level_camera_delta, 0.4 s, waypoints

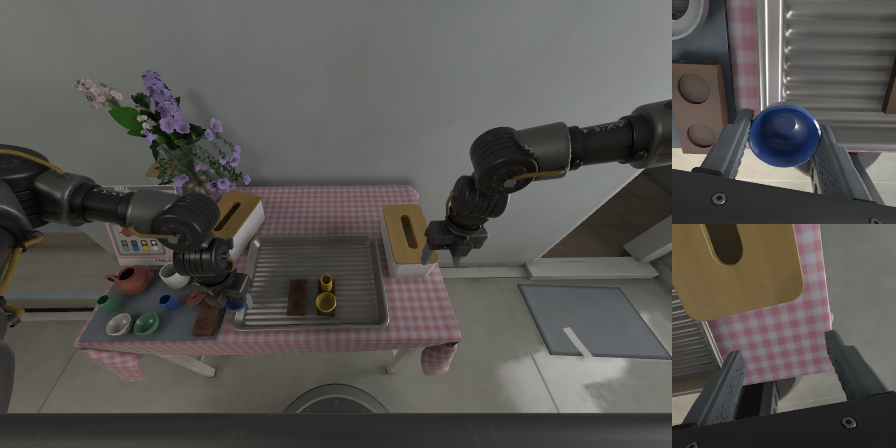R 257 517 323, 0 100 0, 100 0 4, 68. L -248 598 248, 0 100 0, 98 0 -19, 52. Base. Head 0 50. Camera 678, 0 77 64, 100 0 0

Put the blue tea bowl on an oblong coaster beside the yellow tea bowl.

R500500500 L602509512500485500490 B500500500 E500500
